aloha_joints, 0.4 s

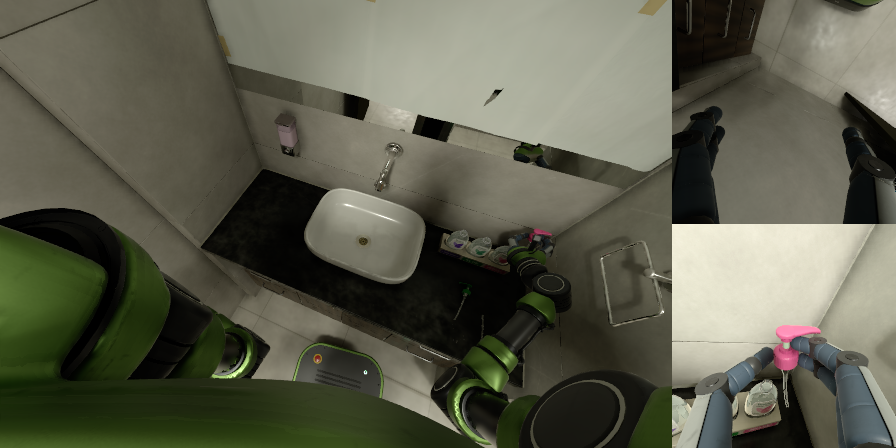R joints 37 2 97 53 -59 22, 610 -501 267, 85 -47 -26, -36 -86 36, 20, tips 0 -19 145, 12 15 145, -12 21 147. L joints 73 -3 103 -35 -106 -66, 134 593 122, 7 19 -98, -98 -19 -10, 126, tips 0 75 145, 12 -74 147, -12 -74 146. Torso joints 814. Base. Camera 99 17 955, 51 13 -85, 24 -97 0
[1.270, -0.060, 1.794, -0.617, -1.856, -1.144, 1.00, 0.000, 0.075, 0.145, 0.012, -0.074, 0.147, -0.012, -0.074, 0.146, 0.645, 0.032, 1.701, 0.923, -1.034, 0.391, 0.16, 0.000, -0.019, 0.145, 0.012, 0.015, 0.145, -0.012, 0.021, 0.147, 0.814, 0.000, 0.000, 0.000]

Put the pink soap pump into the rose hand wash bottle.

[1.271, -0.060, 1.795, -0.617, -1.855, -1.145, 1.00, 0.000, 0.075, 0.145, 0.012, -0.074, 0.147, -0.012, -0.075, 0.146, 0.587, 0.076, 1.610, 1.144, -0.771, 0.483, 0.04, 0.000, -0.010, 0.142, 0.012, 0.012, 0.144, -0.012, 0.009, 0.144, 0.814, 0.000, 0.000, 0.000]
